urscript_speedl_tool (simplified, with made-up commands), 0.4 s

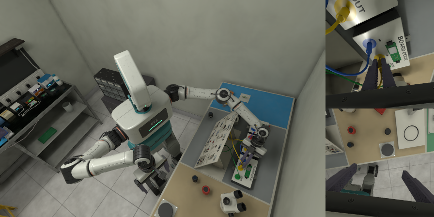R -184 851 307, 0 100 0, -75 0 -66, 128. L 295 1157 475, -43 82 -37, 68 3 -73, 11. Base. Camera 1229, -13 74 65, 98 18 0

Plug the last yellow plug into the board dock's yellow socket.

right: speedl(in_tool([0.000, 0.000, 0.000, 0.00, 0.00, 0.00]), a=5)
right: rq_move(0)
left: speedl(in_tool([0.038, -0.006, 0.038, 0.05, 0.09, -0.02]), a=5)
left: rq_move(255)
set_base([0.000, 0.000, 0.000])
